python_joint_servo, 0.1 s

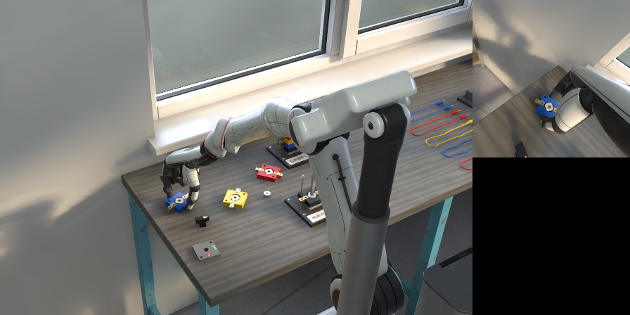R joints -1 27 100 41 30 -62, 713 117 21, -5 17 -98, 95 33 1, 33, tips 22 27 176, 21 101 178, 9 62 92, -14 58 82, -30 59 75. Torso joints 348. Base. Camera -514 642 1128, 70 -41 -59, -50 -86 0
arm.servo_j([-0.016, 0.478, 1.753, 0.717, 0.521, -1.081])
arm.gripper.move(0.033)
arm.move_thumb(0.022, 0.027, 0.176)
arm.move_index(0.021, 0.101, 0.178)
arm.move_middle(0.009, 0.062, 0.092)
arm.move_ring(-0.014, 0.058, 0.082)
arm.move_little(-0.030, 0.059, 0.075)
torso.move(0.348)
base.move(0.000, 0.000, 0.000)

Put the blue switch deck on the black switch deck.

arm.servo_j([-0.016, 0.474, 1.758, 0.730, 0.519, -1.092])
arm.gripper.move(0.018)
arm.move_thumb(0.023, 0.044, 0.174)
arm.move_index(0.023, 0.087, 0.175)
arm.move_middle(0.009, 0.064, 0.090)
arm.move_ring(-0.015, 0.060, 0.080)
arm.move_little(-0.030, 0.060, 0.073)
